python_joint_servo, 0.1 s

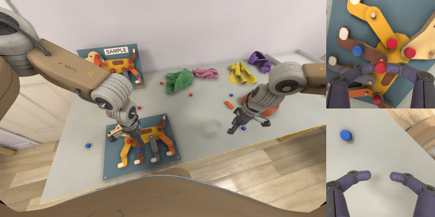R joints 106 49 -124 112 -65 0 9, 349 -346 48, 0 1 -100, -77 64 0, 33, tips 0 -25 130, 0 24 130. L joints 105 7 -119 120 -60 -1 59, 286 120 54, 0 0 -100, 76 65 0, 14, tips 0 15 128, 0 -16 129. Torso joints 472. Base. Head 0 53. Camera 98 -2 553, 59 0 -80, 0 -100 0
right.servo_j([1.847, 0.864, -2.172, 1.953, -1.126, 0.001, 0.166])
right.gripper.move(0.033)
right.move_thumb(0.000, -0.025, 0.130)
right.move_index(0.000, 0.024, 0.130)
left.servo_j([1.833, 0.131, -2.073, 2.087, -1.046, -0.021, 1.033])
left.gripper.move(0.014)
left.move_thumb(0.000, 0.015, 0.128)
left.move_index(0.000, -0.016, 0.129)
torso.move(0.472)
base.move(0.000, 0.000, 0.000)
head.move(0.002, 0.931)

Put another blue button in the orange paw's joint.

right.servo_j([1.834, 0.981, -2.168, 1.809, -1.152, 0.030, -0.087])
left.gripper.move(0.000)
left.move_thumb(0.000, 0.004, 0.123)
left.move_index(0.000, 0.004, 0.118)
base.move(0.000, 0.000, -0.001)
head.move(0.004, 0.931)
